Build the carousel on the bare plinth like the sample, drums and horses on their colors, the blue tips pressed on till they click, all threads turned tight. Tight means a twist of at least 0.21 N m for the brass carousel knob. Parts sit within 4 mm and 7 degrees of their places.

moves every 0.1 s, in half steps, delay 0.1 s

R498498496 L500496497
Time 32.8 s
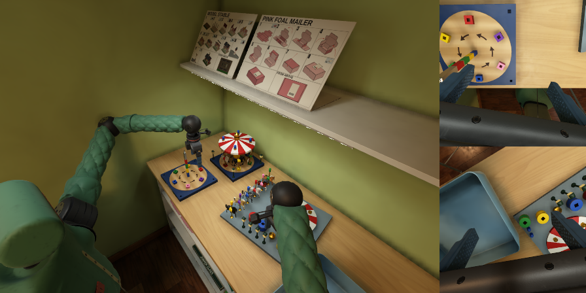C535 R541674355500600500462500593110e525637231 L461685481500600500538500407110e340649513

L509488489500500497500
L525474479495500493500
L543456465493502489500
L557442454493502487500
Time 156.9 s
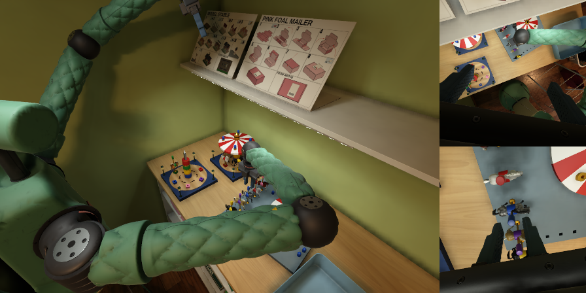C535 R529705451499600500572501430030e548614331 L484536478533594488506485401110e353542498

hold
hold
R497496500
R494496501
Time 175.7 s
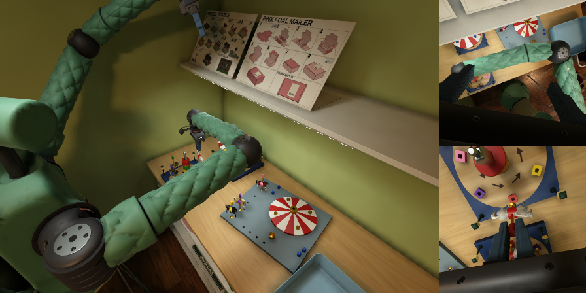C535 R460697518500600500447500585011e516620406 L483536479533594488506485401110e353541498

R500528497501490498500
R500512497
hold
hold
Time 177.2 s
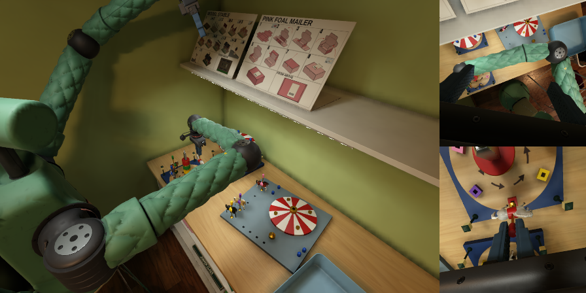C535 R460703518500600501441500581011e516622406 L483536479533594488506485401110e352541498

R498506496
R501506496
R501506496
R500506497
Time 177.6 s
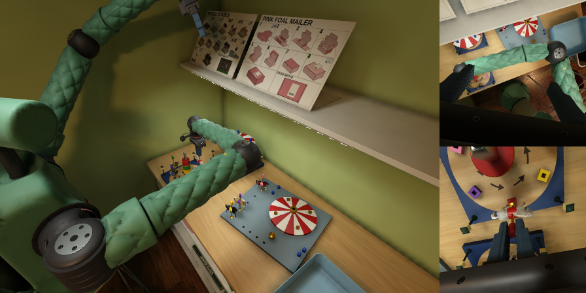C535 R460705518500600501441500581011e516623406 L483536479533594488506485401110e352541498

R500508497
R500508497
R500506497
R500502497
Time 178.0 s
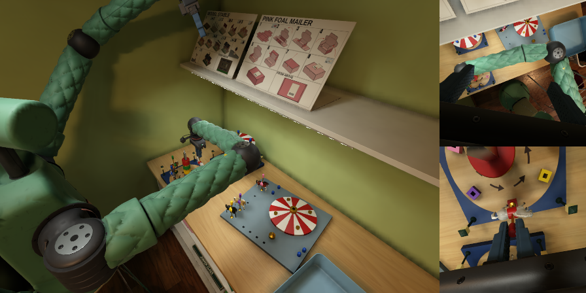C535 R460707518500600501441500581011e515624406 L483536479533594488506485401110e352541498

hold
hold
hold
R501500498500500500519
hold
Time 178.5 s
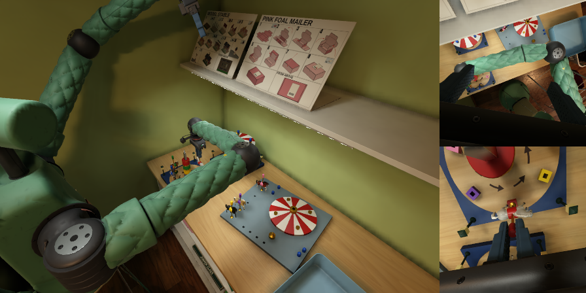C535 R460708518500600500441500581011e515625406 L483536479533594488506485401110e353541498

hold
hold
hold
hold
hold
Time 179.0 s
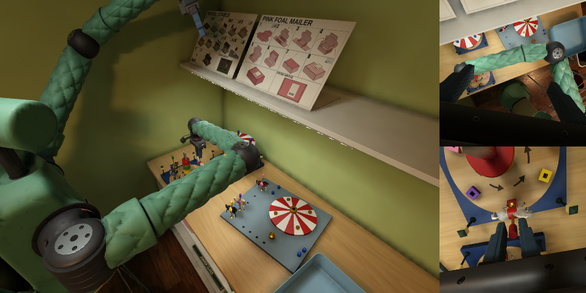C535 R460708518500600500441500581030e515625406 L483536479533594488506485401110e353541498

hold
R499488494
R499468494
R504442495
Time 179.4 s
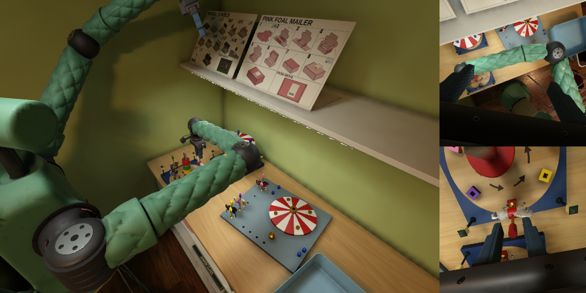C535 R460707517500600501441500581030e515625406 L483536479533594488506485401110e353541498

R513414493500498500500
R531410481499496502500
R558426469499496502500
R582454458500494500500e534484453
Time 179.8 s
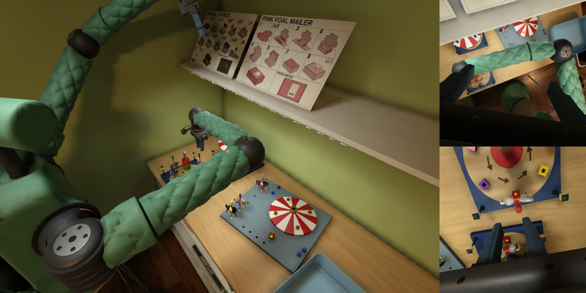C535 R465690515500600500440500580030e518617403 L483536479533593488506485401110e353541498

R597484452500494500500e540500443
R598506450500496500500e538514446
R595514451500496500500
R598516450500494500500
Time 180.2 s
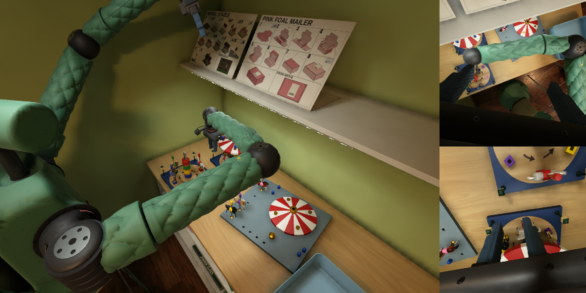C535 R486688506500600501437500577030e528614389 L483536478533594488506485401110e353541498

R598518450
R598518450498496499500
R597518452498494499500
R597516452e520514455
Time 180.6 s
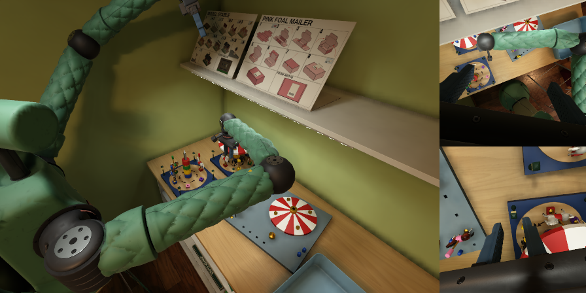C535 R507692495500600500434500575030e536617375 L483536478533594488506485401110e353541498

R598516450500496500500
R597516452500494500500
R593516454
R594516452498496499500
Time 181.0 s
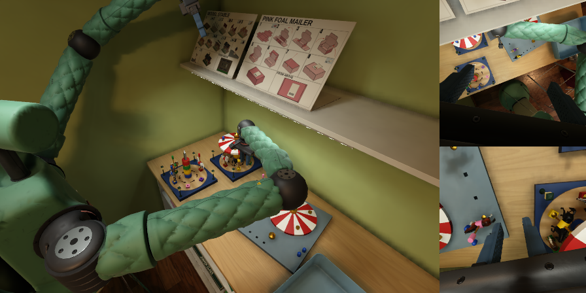C535 R532697484499600500431500572030e542620358 L484536478533594488506485401110e353542497

R594516452498494499500
R585520457e506518479
R559526470500498500500
R531528484
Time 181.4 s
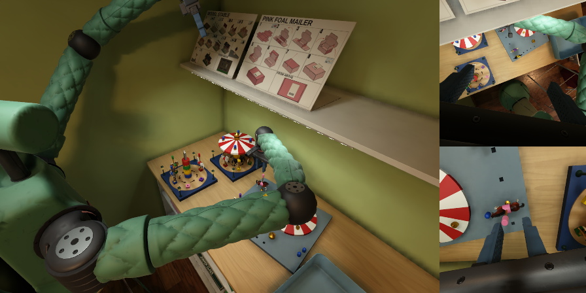C535 R550703475499600500429500570030e545623350 L484536478533594488506485401110e353542497

R509516495
hold
hold
hold
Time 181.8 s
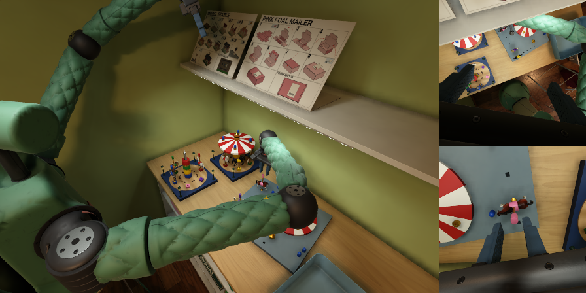C535 R551705474499600499429500570030e545624350 L484536478533594488506485401110e353542497

hold
hold
R494496501
R493496502
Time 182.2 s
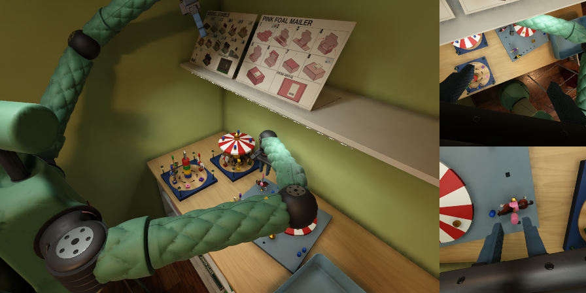C535 R551705474499600499429500570030e545624350 L484536478533594488506485401110e353542497

hold
hold
hold
R496516499501500498500
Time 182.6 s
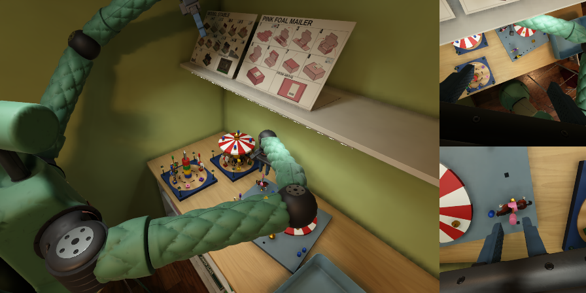C535 R551705475499600499429500570030e545624350 L484536478533594488506485401110e353542497

R494534498
R494538498
R496526499501500498500
R497512500
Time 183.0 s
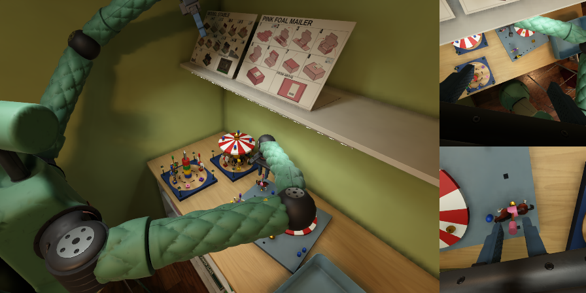C535 R550713474500600500429500570030e545627350 L484536478533594488506485401110e353542497

hold
hold
R497496498500500500470
hold
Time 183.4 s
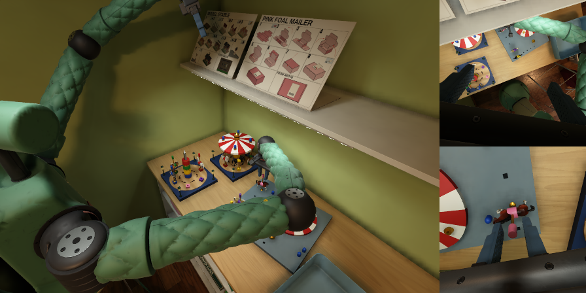C535 R550713474500600500429500570030e545628350 L484536478533594488506485401110e353542497

hold
R497496500
R497492500
R494478501
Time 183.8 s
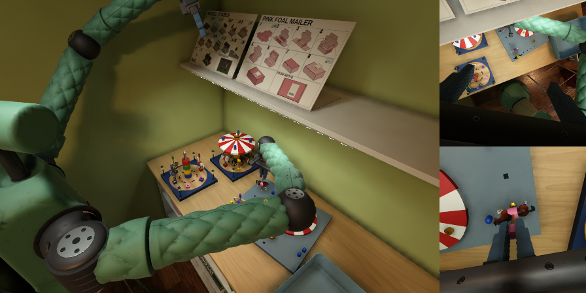C535 R551713474500600500429500570011e545628350 L484536478533594488506485401110e353542497

R489462501500498500500
R458456502500490500500
R421460503500482500500e495488519
R395474506500476500500e493490525
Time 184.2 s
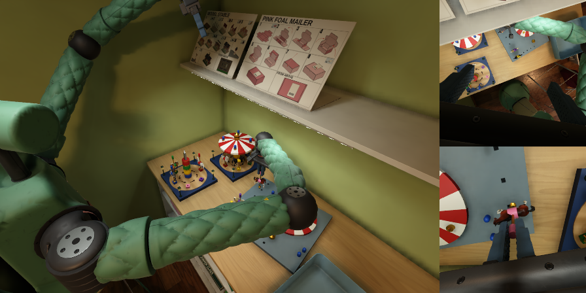C535 R545706475500600500425500566011e545625350 L484536478533594488506485401110e353542497

R387484507500474500500e491494534
R385490506498474499500
R391486508500474500500
R389488509499474502500
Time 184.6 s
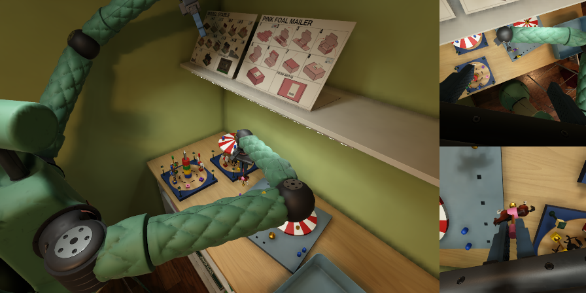C535 R518703476501600500413501548011e543621355 L483536478533594488506485401110e353541498

R388488506499474502500
R388488506500474500500
R387488507500474500500e482500552
R389486509500476500500e480498558 Le518510504
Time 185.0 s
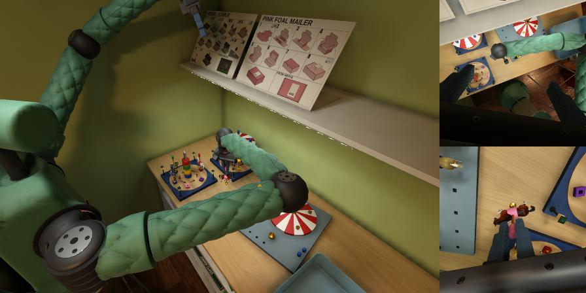C535 R497701478501600500405501533011e542621360 L484536478533594488506485401110e353541498

R387488507500476500500e476504563
R387486507500474500500e474500561
R388490506499474502500e472504564 Le517512501
R388488506499474502500
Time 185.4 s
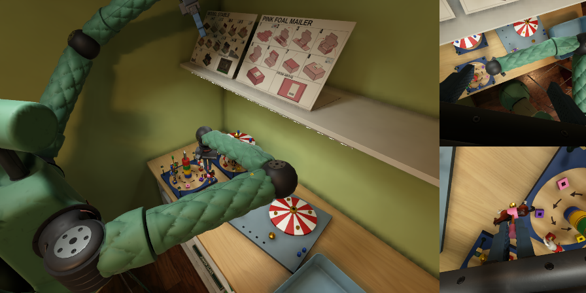C535 R470699480501600500401501511011e536619375 L483536478533594488506485401110e353542497

R390486507500474500500
R391496506500474500500
R402502504500476500500
R436518503500484500500
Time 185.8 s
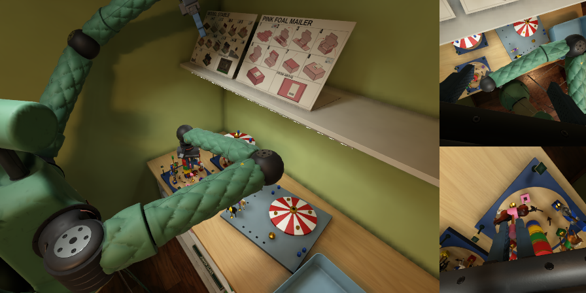C535 R447699481501600500400501492011e528619389 L483536478533594488506485401110e353541498

R474530500
R495522496502498501500
hold
R502496497
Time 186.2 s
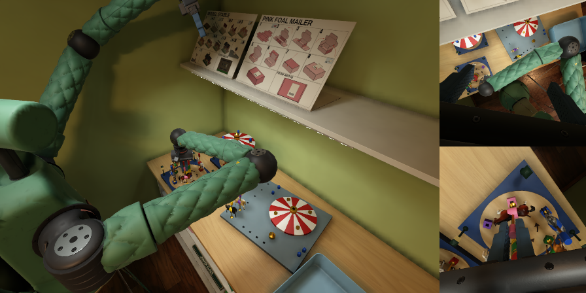C535 R444703482501600500401501489011e527622391 L483536479533594488506485401110e353541498

hold
hold
hold
hold
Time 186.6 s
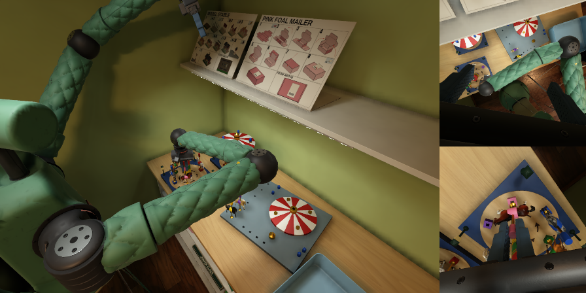C535 R444703482501600500401501489011e527622391 L483536479533594488506485401110e353541498

R502498497
hold
hold
hold
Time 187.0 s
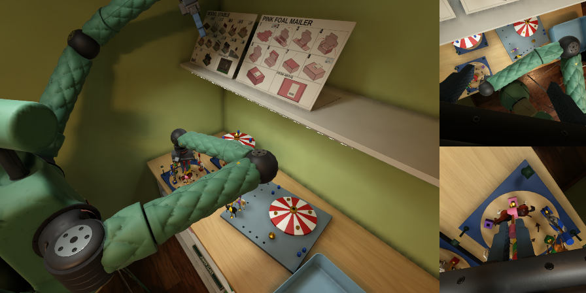C535 R444703481501600500401501489011e527622390 L483536479533594488506485401110e353541498

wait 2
R498500496
R498502496
R498506496
R498506499
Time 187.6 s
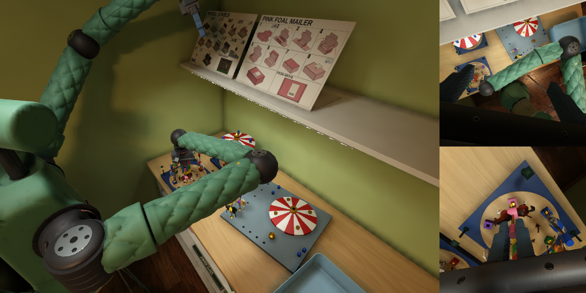C535 R444704481501600500401501489011e527622390 L483536479533594488506485401110e353541498

R498508499
R500508497
R500508497
R500506497e498508506
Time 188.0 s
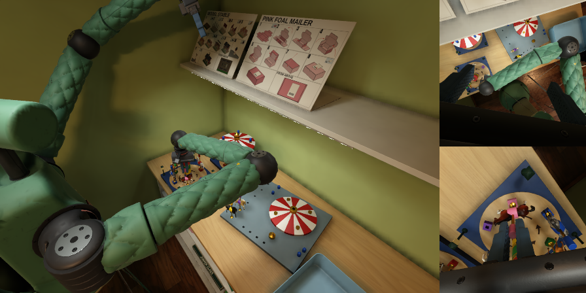C535 R444706481501600500401501489011e527624391 L483536479533594488506485401110e353541498

R498506499e496506505 Le519510502
R498504499
hold
L500498497
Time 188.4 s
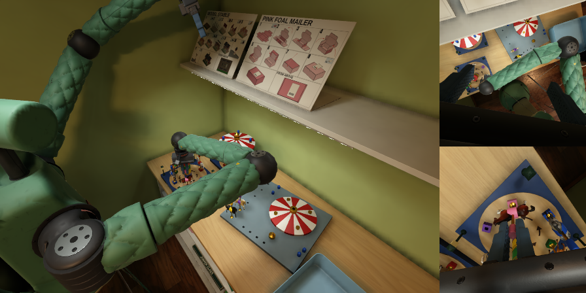C535 R444708481501600500401501489011e527623391 L483536478533594488506485401110e353542498

hold
L498498496
hold
hold
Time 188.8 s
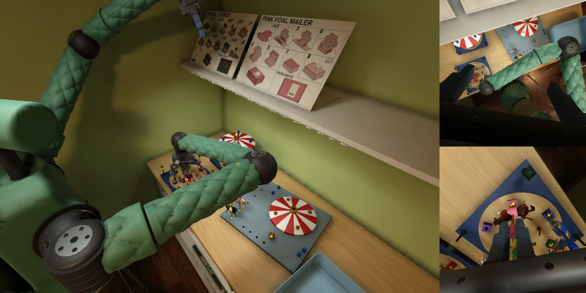C535 R444708481501600500401501489011e527623391 L483536479533594488506485401110e353542498

hold
R500498497500500500519
hold
hold
hold
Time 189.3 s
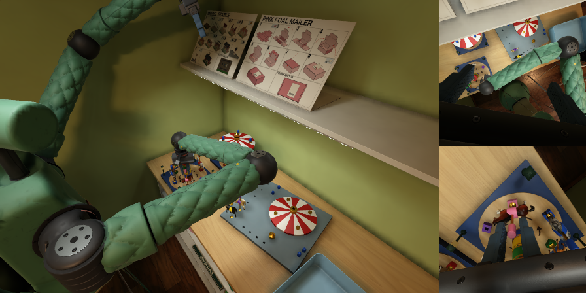C535 R444708481501600500401501489029e527624391 L483536479533594488506485401110e353542498

R497492498
R497474498
R501454496500502500500
R507428491500510500500
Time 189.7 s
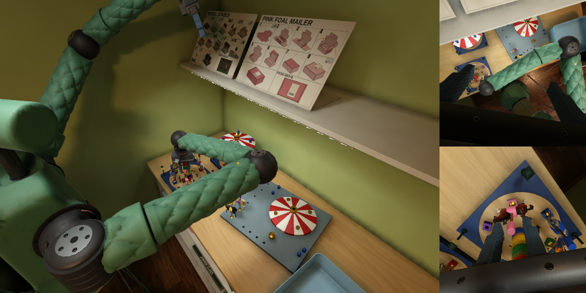C535 R444703481501600500401501490030e527621390 L483536479533594488506485401110e353542498

R516412482500518500500
R537418466500524500500
R557442448500528500500e535474433
R571476436499528502500e539492421
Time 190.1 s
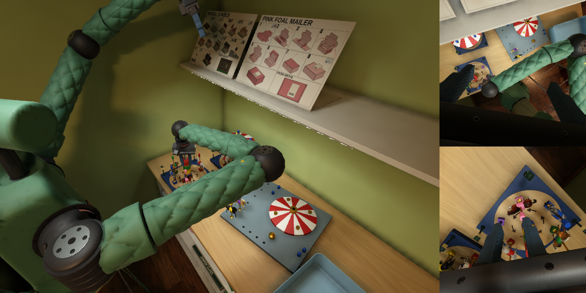C535 R450689476501600500400501504030e530614384 L483536479533593488506485401110e353542498

R579500432499530502500e542506411
R577516431500530500500e537520415
R577520431500530500500e534520412
R576522433500528500500e530516411
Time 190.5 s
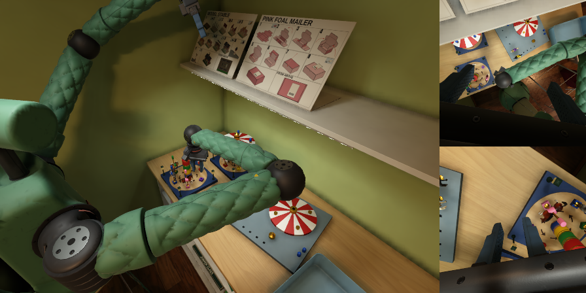C535 R467689462500600500403500526030e540613365 L483536478533594488506485401110e353541498

R576520433498530499500
R575516434498530499500
R573520433500528500500
R576522433500530500500e516518406
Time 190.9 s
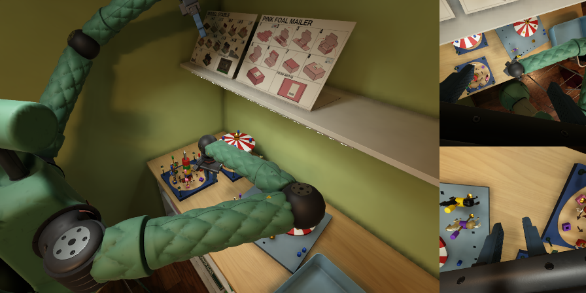C535 R484694447500600500412500547030e546615343 L483536478533594488506485401110e353542498

R574520436500530500500e509514418
R574518436498528499500e506516418
R567522441498526499500e504520424
R548530456500520500500e500524452
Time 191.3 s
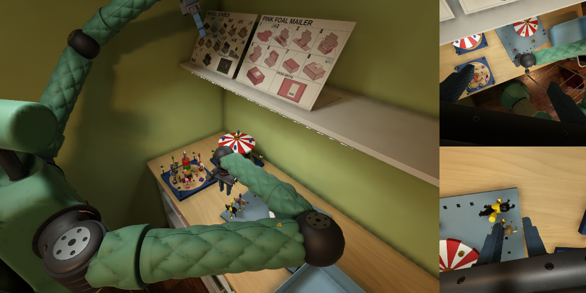C535 R501699433500600500424500565030e548618322 L484536478533594488506485401110e353542498

R527528476500510500500e500516477
R507518491
hold
hold
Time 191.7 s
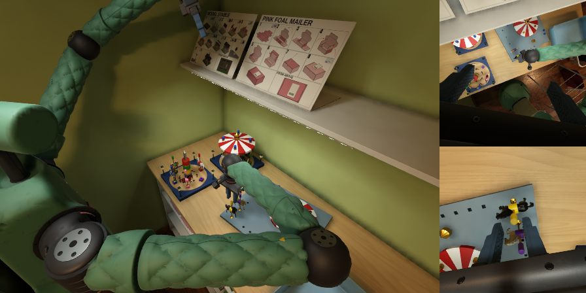C535 R506705429500600500428500570030e549621313 L484536478533594488506485401110e353542498

hold
hold
hold
hold
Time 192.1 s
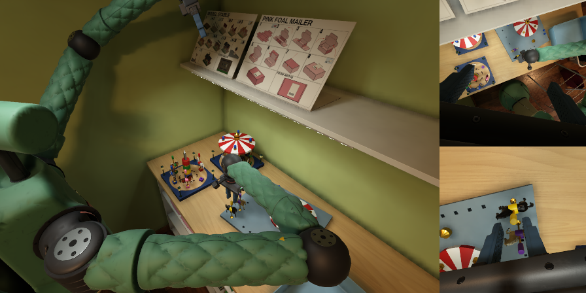C535 R506705428500600500428500570030e549621313 L484536478533594488506485401110e353542498

hold
R496500502
R494518501
R494534501501502498500
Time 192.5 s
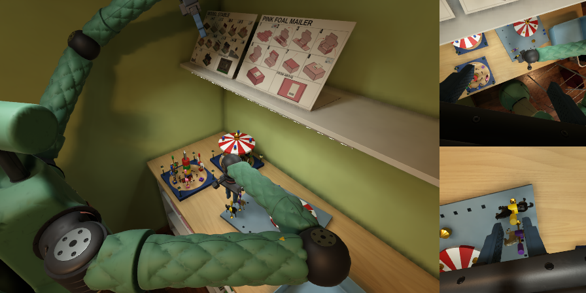C535 R506705429500600500428500570030e549621313 L484536478533594488506485401110e353542498

R496536502
R496528502
R496516502
hold
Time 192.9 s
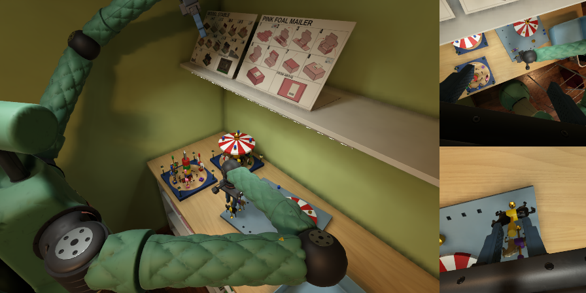C535 R506713429500600500429500570030e549625315 L484536478533594488506485401110e353542498

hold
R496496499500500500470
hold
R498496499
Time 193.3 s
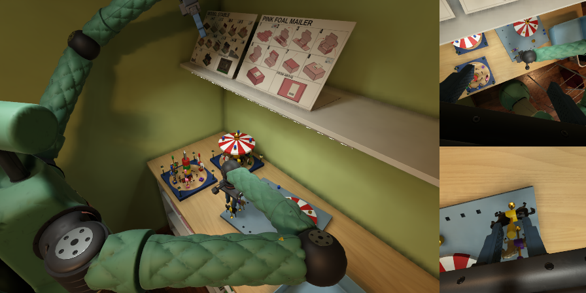C535 R506713429500600500429500570026e549625315 L483536478533594488506485401110e353542498

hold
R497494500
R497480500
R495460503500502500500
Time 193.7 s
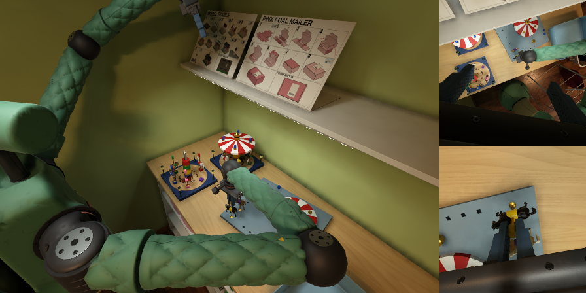C535 R506713429500600500429500570011e549625315 L484536478533594488506485401110e353542498

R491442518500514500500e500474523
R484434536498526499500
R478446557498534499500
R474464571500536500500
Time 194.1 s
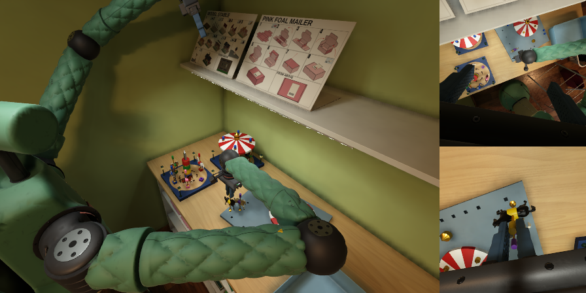C535 R503700436500600500442501581011e549619322 L483536478533594488506485401110e353542498

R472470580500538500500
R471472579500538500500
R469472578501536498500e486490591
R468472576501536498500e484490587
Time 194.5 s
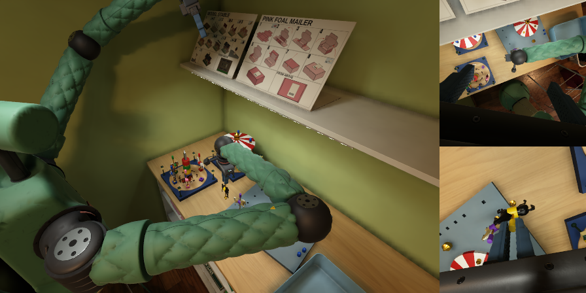C535 R498695452500600499464501593010e547618336 L484536479533594488506485401110e353542498

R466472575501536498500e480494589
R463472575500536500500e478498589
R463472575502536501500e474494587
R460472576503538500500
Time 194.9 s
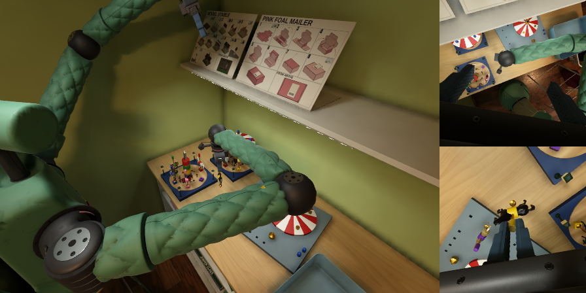C535 R491690468500600499490501600010e543614353 L483536478533594488506485401110e353542497

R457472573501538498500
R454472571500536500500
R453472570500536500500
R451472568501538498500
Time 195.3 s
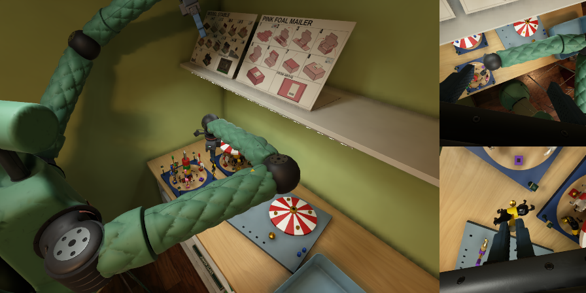C535 R481684487500600499522501597010e535611374 L483536478533594488506485401110e353542497

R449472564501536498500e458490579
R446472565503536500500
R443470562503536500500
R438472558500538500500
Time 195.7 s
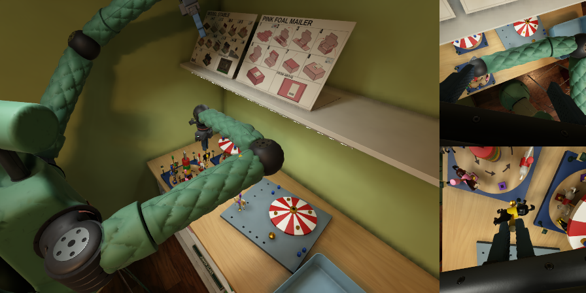C535 R470678501500600500548500588010e527607389 L483536479533594488506485401110e353542497

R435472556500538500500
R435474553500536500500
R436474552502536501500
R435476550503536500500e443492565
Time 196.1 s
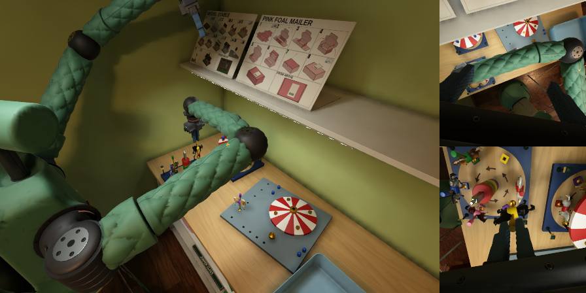C535 R458674512500600499568501573010e519605400 L483536479533594488506485401110e353542497

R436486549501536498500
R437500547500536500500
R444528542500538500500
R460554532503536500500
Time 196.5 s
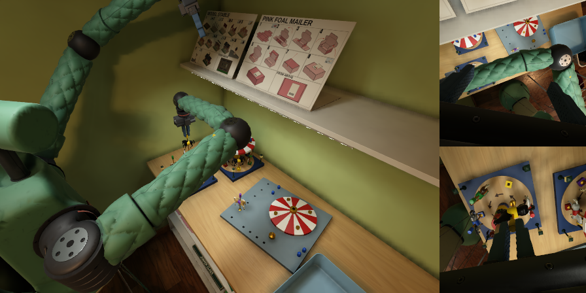C535 R442675524500600499588500548010e504604415 L483536479533593488506485401110e353542497

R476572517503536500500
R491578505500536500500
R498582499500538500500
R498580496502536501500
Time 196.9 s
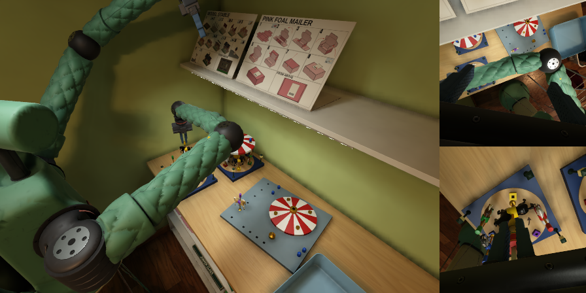C535 R439690527500600499597500525011e501610419 L483536479533594488506485401110e353542497

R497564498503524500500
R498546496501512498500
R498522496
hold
